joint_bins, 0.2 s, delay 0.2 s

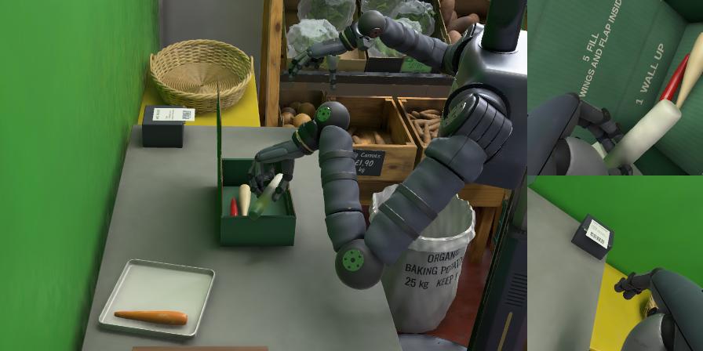R joints 15 62 -4 130 52 -72 28, 490 -302 181, 20 4 -98, 96 20 21, 96, tips 15 -12 123, 23 106 124, 6 107 126, -10 40 66, -21 39 60. L joints 31 33 -35 134 10 -113 29, 466 214 129, 7 34 -94, -100 8 -4, 17, tips 15 -30 124, 23 -61 125, 6 -61 125, -10 -43 56, -22 -42 51. Torso joints 717. Base. Camera 150 1449 954, 22 -82 -52, -96 -29 5

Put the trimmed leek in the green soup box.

126 129 130 126 130 130 126 255 128 128 128 128 128 128 128 128 128 128 128 128 128 128 128 161 132 90 119 148 125 167 5 128 128 128 128 128 128 128 128 128 128 128 128 128 128 128 128 128 128 128
